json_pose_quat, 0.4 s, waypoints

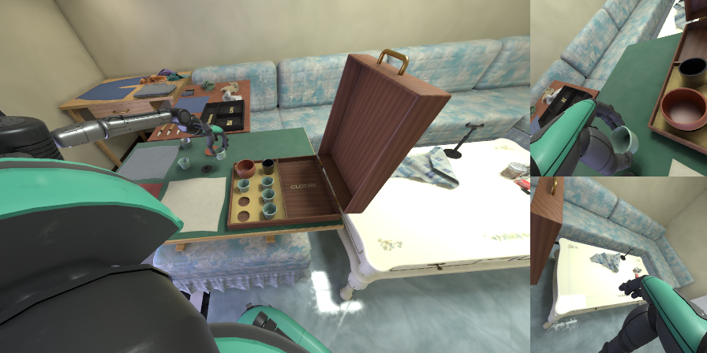R 438 -235 1173, 0 0 -100, 100 0 0, 96, tips 15 -12 123, 21 106 124, 4 106 125, -13 107 122, -28 104 102. L 484 569 861, 0 0 -100, -100 -4 0, 40, tips 15 -18 125, 24 -72 125, 6 -74 126, -10 -42 56, -22 -42 51. Base. Head 35 40. Camera 123 49 1298, 54 44 -72, 57 -82 -7
{"right": {"position": [0.438, -0.235, 1.173], "rotation": [0.002, 0.707, 0.707, 0.000], "gripper": 0.096, "thumb": [0.015, -0.012, 0.123], "index": [0.021, 0.106, 0.124], "middle": [0.004, 0.106, 0.125], "ring": [-0.013, 0.107, 0.122], "little": [-0.028, 0.104, 0.102]}, "left": {"position": [0.484, 0.569, 0.861], "rotation": [0.001, 0.721, -0.693, -0.001], "gripper": 0.040, "thumb": [0.015, -0.018, 0.125], "index": [0.024, -0.072, 0.125], "middle": [0.006, -0.074, 0.126], "ring": [-0.010, -0.042, 0.056], "little": [-0.022, -0.042, 0.051]}, "base": [0.000, 0.000, 0.000], "head": [0.611, 0.697]}

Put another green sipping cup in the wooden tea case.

{"right": {"rotation": [0.003, 0.707, 0.707, 0.001]}, "left": {"position": [0.433, 0.514, 0.875], "rotation": [0.006, 0.639, -0.769, 0.001], "gripper": 0.025, "thumb": [0.016, -0.030, 0.123], "index": [0.023, -0.066, 0.124], "middle": [0.006, -0.067, 0.124], "ring": [-0.011, -0.042, 0.056]}, "head": [0.612, 0.695]}
